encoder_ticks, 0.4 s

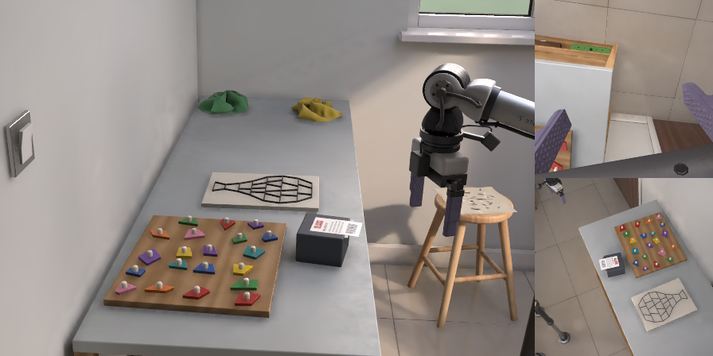R joints -77 104 69 112 69 103 139, 634 129 314, 0 0 -100, 0 100 0, 110. Torso joints 613. Base. Camera 1239 1154 851, -27 -89 -38, -96 28 2
1175,3230,2836,3328,2830,3221,3633,110,613,0,0,2048

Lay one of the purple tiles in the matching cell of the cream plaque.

1177,3231,2837,3327,2831,3220,3631,110,613,74,-28,1985
